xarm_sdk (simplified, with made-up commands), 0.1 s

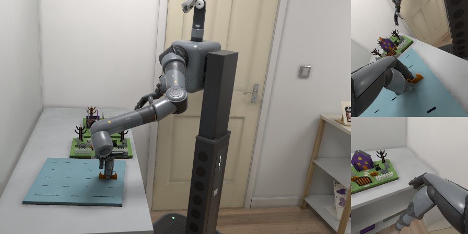R 431 -109 78, -10 52 -85, 99 2 -10, 96, tips 17 -13 122, 29 106 123, 6 107 125, -18 107 121. L 79 617 35, 3 -3 -100, -58 81 -4, 3, tips 17 -37 124, 24 -56 125, 6 -56 125, -13 -40 66. Base. Camera -811 1639 764, 47 -82 -32, -85 -52 9
right.set_servo_cartesian([430.6, -109.4, 77.8, -173.0, -31.3, 87.6])
right.set_gripper_position(850)
right.move_thumb(16.9, -12.7, 121.9)
right.move_index(29.1, 106.0, 123.5)
right.move_middle(5.6, 107.0, 124.6)
right.move_ring(-18.0, 106.8, 121.1)
left.set_servo_cartesian([78.9, 617.0, 35.5, -177.6, 0.3, -144.2])
left.set_gripper_position(26)
left.move_thumb(16.9, -36.8, 123.9)
left.move_index(24.3, -56.0, 125.4)
left.move_middle(5.6, -56.5, 125.1)
left.move_ring(-13.1, -40.2, 66.3)
base.move(0.0, 0.0, 0.0)

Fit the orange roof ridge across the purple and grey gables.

right.set_servo_cartesian([430.7, -109.7, 77.7, -173.0, -31.2, 87.5])
right.move_thumb(16.8, -12.7, 121.9)
left.set_servo_cartesian([78.8, 617.3, 33.5, -177.7, 0.4, -144.2])
left.set_gripper_position(0)
left.move_thumb(16.9, -42.2, 122.5)
left.move_index(23.5, -51.8, 124.8)
left.move_middle(5.6, -52.5, 124.5)
left.move_ring(-13.3, -40.4, 66.2)
